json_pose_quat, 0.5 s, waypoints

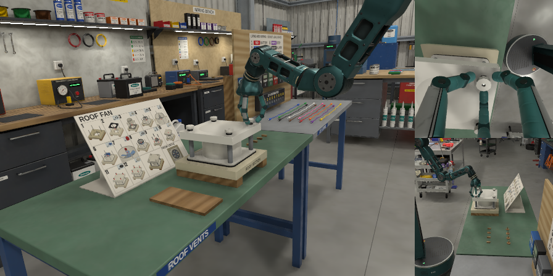R 484 -281 991, 0 0 -100, -69 72 0, 38, tips 0 -27 152, 23 13 152, -24 14 152. Base. Camera 383 878 1233, 22 -94 -26, -97 -21 -6
{"arm": {"position": [0.484, -0.281, 0.991], "rotation": [0.000, 0.373, -0.928, 0.001], "gripper": 0.038, "thumb": [0.000, -0.027, 0.152], "index": [0.023, 0.013, 0.152], "middle": [-0.024, 0.014, 0.152]}, "base": [0.000, 0.000, 0.000]}

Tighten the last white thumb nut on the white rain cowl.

{"arm": {"rotation": [-0.001, 0.047, -0.999, 0.000], "gripper": 0.011, "thumb": [0.000, -0.011, 0.148], "index": [0.006, 0.004, 0.146], "middle": [-0.006, 0.004, 0.146]}}
